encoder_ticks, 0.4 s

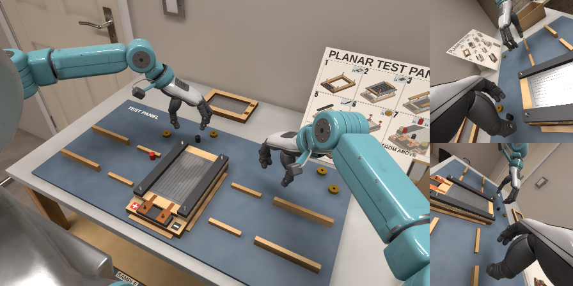R joints 90 55 -79 96 97 -58 -19, 546 -218 101, 0 1 -100, 55 83 1, 53, tips 15 14 124, 24 80 126, 6 84 125. L joints 97 25 -88 73 96 -55 -14, 606 53 98, -1 0 -100, -50 87 1, 55, tips 15 -14 125, 24 -82 126, 6 -84 125. Torso joints 266. Base. Camera 64 -313 614, 66 35 -67, 47 -88 0
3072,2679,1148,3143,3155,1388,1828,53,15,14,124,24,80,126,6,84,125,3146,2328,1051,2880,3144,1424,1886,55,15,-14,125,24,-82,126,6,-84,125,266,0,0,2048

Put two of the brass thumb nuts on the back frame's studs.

3092,2701,1118,3046,2990,1423,2113,37,15,21,124,24,72,126,6,72,125,3143,2142,1021,2589,3070,1474,2020,42,15,-18,125,24,-74,126,6,-76,126,268,0,0,2048
